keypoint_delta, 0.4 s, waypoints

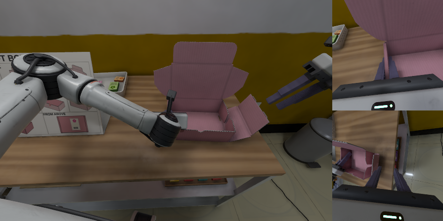R 399 310 341, -44 89 13, 90 44 -4, 46. L 9 408 382, 4 61 79, 100 -1 -5, 9. Base. Head 12 46. Camera 1171, 0 72 70, 100 0 0

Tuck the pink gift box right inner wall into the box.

R496541503470466514466490514 L497515502490490508508490507 B500500500
